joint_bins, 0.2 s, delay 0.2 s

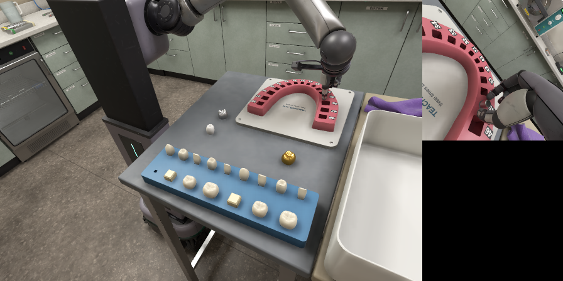R joints 148 56 -93 79 -106 80 44, 124 -618 54, 0 0 -100, 100 6 0, 10, tips 12 23 104, 13 56 105, 6 37 62, -8 34 55. Torso joints 771. Base. Camera -553 -708 477, 58 46 -67, 52 -84 -13

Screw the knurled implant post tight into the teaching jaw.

128 128 128 128 128 128 128 6 128 130 128 128 125 128 128 128 128 128 128 128 128 128 128 128
